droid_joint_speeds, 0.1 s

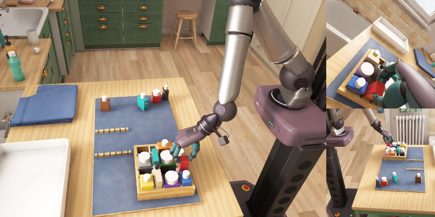R joints 15 44 39 125 55 -39 -51, 478 121 122, 1 1 -100, 100 -4 1, 28, tips 14 26 124, 24 68 125, 6 68 125, -10 43 56, -22 42 51. Torso joints 811. Base. Camera 707 745 872, -17 -76 -63, -98 17 6

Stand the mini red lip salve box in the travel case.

[-0.02, 0.12, -0.03, -0.02, -0.13, -0.07, 0.08, 0.87, 0.000, 0.000, 0.000, 0.000, 0.000, 0.000, 0.000, 0.000, 0.000, 0.000, 0.000, 0.000, 0.000, 0.000, 0.000, 0.000, 0.000, 0.000, 0.00]
